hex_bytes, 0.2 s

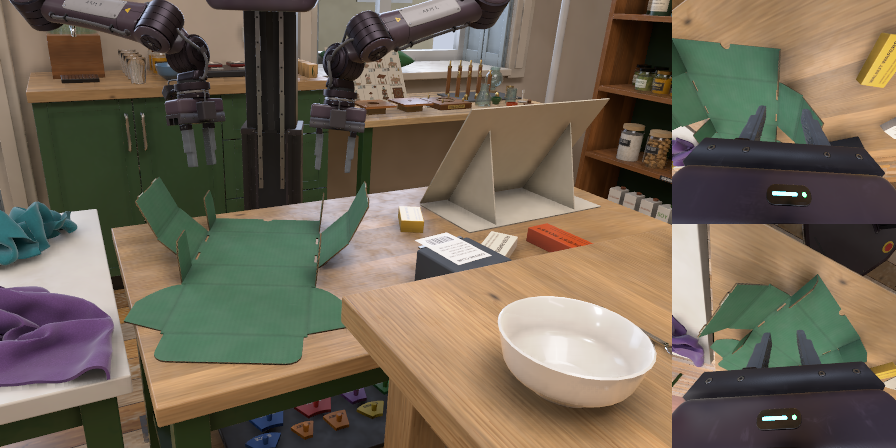R -263 323 1106, 12 97 -22, 62 10 78, 36. L 3 334 1128, -8 97 -21, 100 8 -2, 50. Base. Camera 484, 1 38 92, 100 -3 0

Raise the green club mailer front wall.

75C9A887C8B273C581AD1961755899791703812B9B800800800
